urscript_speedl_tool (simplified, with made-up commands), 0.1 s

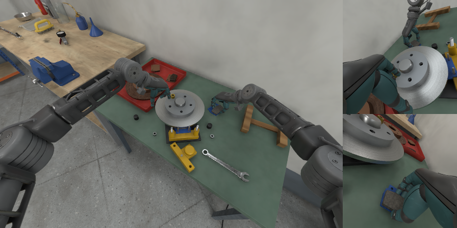R 263 605 503, -3 100 3, -63 -5 78, 35, tips 15 21 124, 24 72 125, 7 72 125, -10 42 56. L -51 481 452, 0 100 -1, -83 0 -55, 57, tips 15 -3 127, 18 -93 127, 4 -58 112, -10 -40 66. Base. Camera 623, 0 79 61, 100 0 0

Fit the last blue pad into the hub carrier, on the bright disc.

right: speedl(in_tool([0.000, 0.000, 0.000, 0.00, 0.00, 0.00]), a=5)
right: rq_move(201)
right: set_thumb([0.000, 0.000, 0.000])
right: set_index([0.000, 0.000, 0.000])
right: set_middle([0.000, 0.000, 0.000])
right: set_ring([0.000, 0.017, -0.014])
left: speedl(in_tool([0.000, 0.000, 0.000, 0.00, 0.00, 0.00]), a=5)
left: rq_move(0)
left: set_thumb([0.000, 0.000, 0.000])
left: set_index([0.022, -0.009, -0.003])
left: set_middle([0.020, 0.004, -0.003])
left: set_ring([0.000, 0.000, 0.000])
set_base([0.000, 0.000, 0.00])
